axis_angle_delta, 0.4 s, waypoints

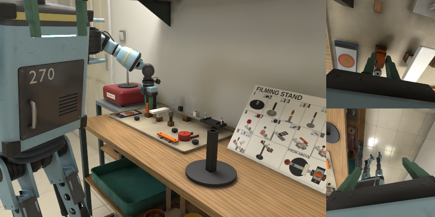R 373 -216 494, 0 0 -100, 0 -100 0, 110. L 26 690 69, 0 1 -100, 92 -39 0, 26. Base. Camera 838 -638 498, -46 85 -27, 88 48 0

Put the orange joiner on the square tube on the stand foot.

right position: 0.0 0.0 0.0; rotation: -0.39 -0.90 -0.17 0.1
left position: 0.0 0.0 0.3; gripper: 0.0
base: 0.0 0.0 0.0
